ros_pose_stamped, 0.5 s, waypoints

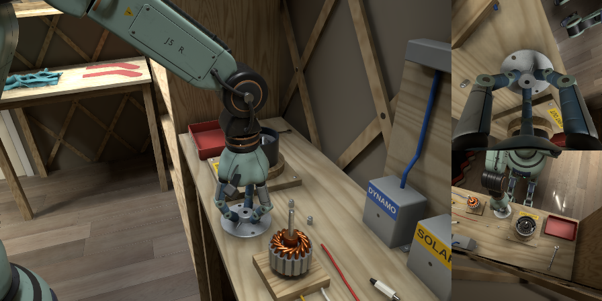R 437 -7 21, 0 1 -100, -49 87 0, 26, tips 0 -20 146, 18 11 146, -18 11 146. Base. Camera 286 -496 442, 21 85 -48, 96 -27 -6
pose: {position: {x: 0.4370, y: -0.0070, z: 0.0214}, orientation: {x: -0.251, y: 0.968, z: 0.002, w: 0.003}}
gripper: {position: 0.0259}
thumb: {thumb_x: 0.0000, thumb_y: -0.0202, thumb_z: 0.1459}
index: {index_x: 0.0180, index_y: 0.0114, index_z: 0.1463}
middle: {middle_x: -0.0183, middle_y: 0.0111, middle_z: 0.1459}
base: {forward: 0.0000, left: 0.0000, turn_left: 0.000}

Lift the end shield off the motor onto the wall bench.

pose: {position: {x: 0.4370, y: -0.0070, z: 0.0212}, orientation: {x: -0.252, y: 0.968, z: 0.003, w: 0.003}}
gripper: {position: 0.0476}
thumb: {thumb_x: 0.0000, thumb_y: -0.0319, thumb_z: 0.1463}
index: {index_x: 0.0279, index_y: 0.0164, index_z: 0.1468}
middle: {middle_x: -0.0276, middle_y: 0.0166, middle_z: 0.1462}
